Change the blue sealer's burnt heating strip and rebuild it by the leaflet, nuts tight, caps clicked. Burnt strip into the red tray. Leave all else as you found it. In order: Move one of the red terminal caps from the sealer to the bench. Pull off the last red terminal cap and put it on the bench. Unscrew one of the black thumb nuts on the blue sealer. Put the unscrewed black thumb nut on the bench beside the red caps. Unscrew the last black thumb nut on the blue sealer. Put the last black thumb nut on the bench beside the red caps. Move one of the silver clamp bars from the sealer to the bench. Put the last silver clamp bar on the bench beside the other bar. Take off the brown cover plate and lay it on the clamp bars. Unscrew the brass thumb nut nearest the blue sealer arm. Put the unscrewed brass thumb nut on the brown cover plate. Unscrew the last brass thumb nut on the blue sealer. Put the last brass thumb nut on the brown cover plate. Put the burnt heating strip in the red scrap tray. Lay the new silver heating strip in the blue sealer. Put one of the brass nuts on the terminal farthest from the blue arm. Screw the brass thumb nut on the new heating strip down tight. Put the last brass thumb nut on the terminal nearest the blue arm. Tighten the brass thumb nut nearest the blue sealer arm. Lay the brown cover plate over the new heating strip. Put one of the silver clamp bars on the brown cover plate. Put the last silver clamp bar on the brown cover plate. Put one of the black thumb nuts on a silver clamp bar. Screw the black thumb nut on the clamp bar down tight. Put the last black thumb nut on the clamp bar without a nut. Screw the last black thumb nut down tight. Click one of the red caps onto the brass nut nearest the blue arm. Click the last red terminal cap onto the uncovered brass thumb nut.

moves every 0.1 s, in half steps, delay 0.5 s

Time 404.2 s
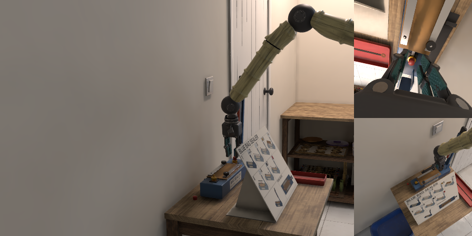C511 R560642742506599512411500545033e631492714

R437502399495522506500e473524444
R439506400496520504500e473530444
R439512397496520504500e472536441
R437518399496518504500
R435530408496512504500
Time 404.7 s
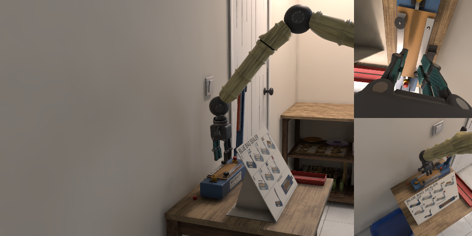C511 R545640716506600508418500557036e622494698

R434542418497508503500
R444556442497506503500
R454564470499504504500
R475564507499506504500
R492558527499510504500
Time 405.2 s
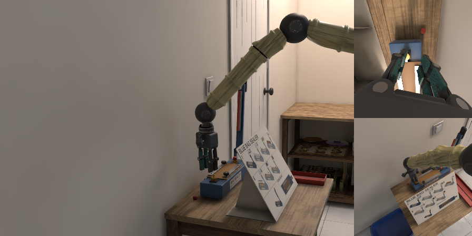C511 R527643687503600503431500572036e614504680

R502540534499510504500
R504520525499506504500
R504508514
hold
hold
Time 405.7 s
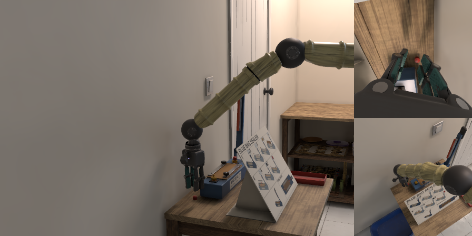C511 R513658675502600501435500576036e608527670

hold
hold
hold
R501498499500502500500
R500498500
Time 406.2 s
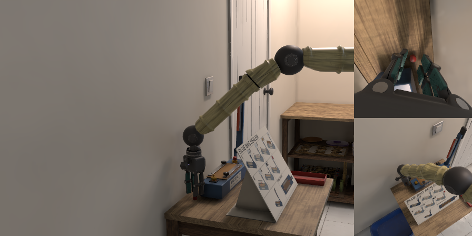C511 R514664680500600500439500580036e608532673

hold
R501500501
hold
hold
R501510499
R500520497
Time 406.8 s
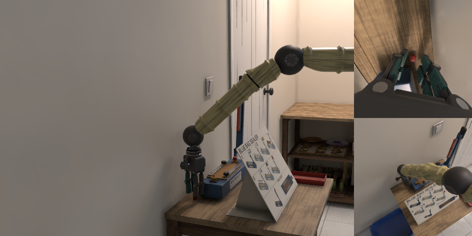C511 R514664680500600500440500580036e608532673

R500524497
R500520497
R501512499
hold
hold
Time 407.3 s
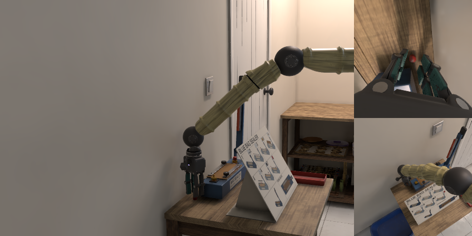C511 R514666680500600500440500580036e608533673

R501498499500500500473
hold
hold
hold
hold
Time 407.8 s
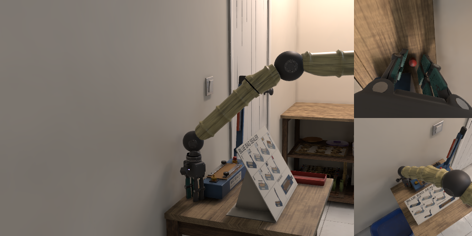C511 R514670680500600500440500580036e608538672

hold
R500486500e501490508
R501472499500496500500
R502458491500478500500
R505450483500458500500
R509434478500436500500
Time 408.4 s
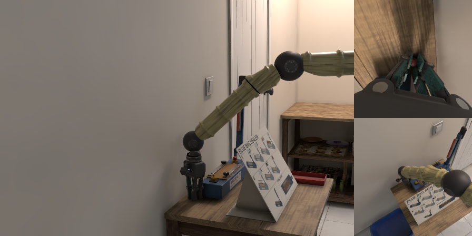C511 R514670680500600500440500580013e608538672

R517424483500418500500
R531426504499410499500e520422550
R544438526500406497500e529430573
R552454541500406497500
R555466549500410497500
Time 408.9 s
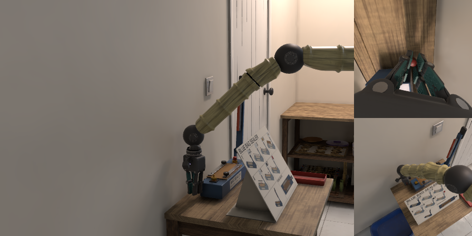C511 R514662678499600500427500569013e609529674

R549482544500426497500
R539494534500444500500
R526500525500464500500
R516502515501478499500e509502526
R507500507501490499500e505502515
